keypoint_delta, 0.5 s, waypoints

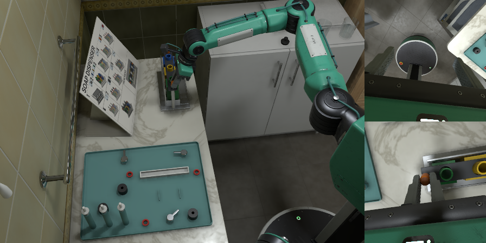R -32 1012 965, -36 93 -4, -13 -1 99, 17. L 143 814 173, 0 100 0, -56 0 83, 110. Base. Camera 1175, 0 79 61, 100 0 0

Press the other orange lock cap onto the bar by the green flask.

R498522499505501510507501492 L498500502
